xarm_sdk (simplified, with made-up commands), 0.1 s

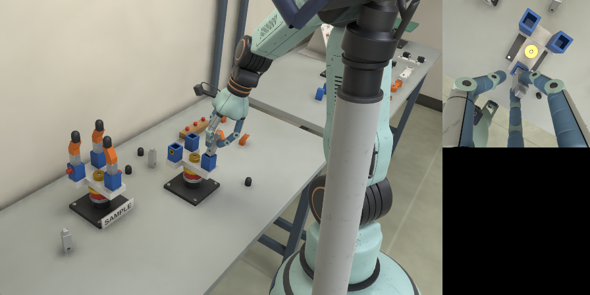R 354 -101 1000, 20 19 -96, 2 -98 -19, 24, tips 0 -26 147, 16 7 149, -14 6 148. Base. Camera -135 672 1609, 43 -70 -57, -81 -58 11
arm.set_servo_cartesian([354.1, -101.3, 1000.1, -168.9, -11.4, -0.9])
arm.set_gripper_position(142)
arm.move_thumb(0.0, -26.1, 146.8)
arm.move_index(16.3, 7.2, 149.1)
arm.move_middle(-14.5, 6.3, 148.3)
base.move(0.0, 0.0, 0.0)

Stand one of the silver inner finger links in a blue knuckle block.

arm.set_servo_cartesian([357.1, -99.4, 996.9, -171.9, -8.3, -0.4])
arm.set_gripper_position(55)
arm.move_thumb(0.0, -26.1, 146.9)
arm.move_index(8.6, 5.5, 146.3)
arm.move_middle(-7.1, 4.8, 146.0)
base.move(0.0, -0.2, 0.0)
